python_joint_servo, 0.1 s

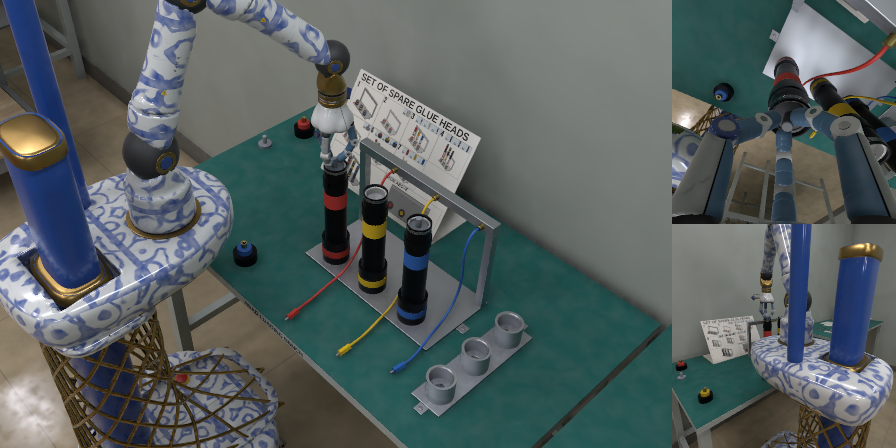R joints -2 16 -27 117 9 49 62, 421 -142 1033, 0 0 -100, -3 -100 0, 13, tips 0 -12 145, 14 8 146, -13 7 146. Torso joints 595. Base. Camera -512 -1198 2132, 49 55 -68, 74 -67 0
arm.servo_j([-0.036, 0.284, -0.467, 2.038, 0.164, 0.856, 1.075])
arm.gripper.move(0.013)
arm.move_thumb(0.000, -0.012, 0.145)
arm.move_index(0.014, 0.008, 0.146)
arm.move_middle(-0.013, 0.007, 0.146)
torso.move(0.595)
base.move(0.000, 0.000, 0.000)

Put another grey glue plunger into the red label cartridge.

arm.servo_j([-0.101, 0.243, -0.452, 2.051, 0.134, 0.877, 1.148])
arm.gripper.move(0.033)
arm.move_thumb(0.000, -0.025, 0.147)
arm.move_index(0.024, 0.014, 0.147)
arm.move_middle(-0.022, 0.013, 0.147)
